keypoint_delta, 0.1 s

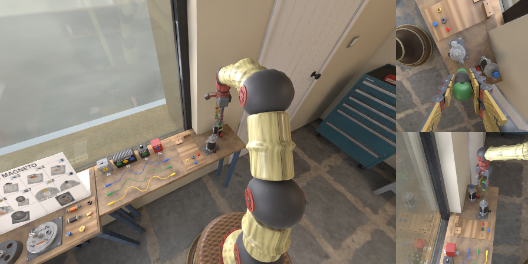R 128 660 666, 1 100 -1, -13 1 99, 31. Camera 952, 0 76 65, 100 0 0

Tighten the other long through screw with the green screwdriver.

R503507500475500515518499485
